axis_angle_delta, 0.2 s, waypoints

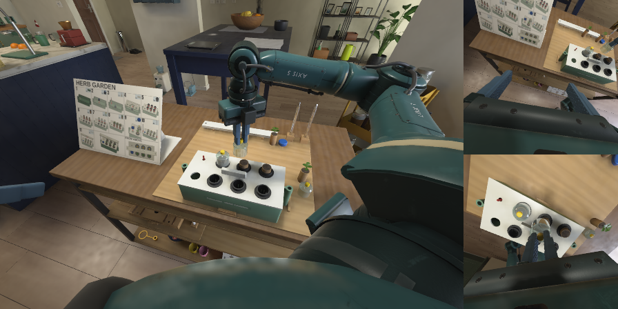R 404 -297 219, 0 0 -100, -19 -98 0, 13. L 427 148 320, 50 -51 -70, -71 -71 1, 110. Base. Head -35 44. Camera 95 -49 533, 59 -42 -69, -58 -82 0

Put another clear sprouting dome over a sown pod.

right position: 0.1 0.1 0.0; rotation: -0.59 0.80 0.02 0.2; gripper: 0.0
left position: 0.1 0.1 -0.1; rotation: -0.47 0.85 -0.22 0.1
base: -1.4 -0.9 0.0
